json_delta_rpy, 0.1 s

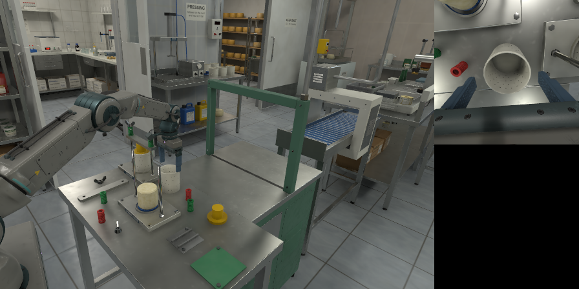R 668 330 119, -1 0 -100, -15 99 0, 102. Base. Camera 196 -613 663, 55 73 -40, 81 -59 4

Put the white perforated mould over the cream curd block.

{"arm": {"position": {"x": -1.4, "y": -0.2, "z": -7.7}, "rotation": {"roll": 0.1, "pitch": -0.2, "yaw": 0.0}}}
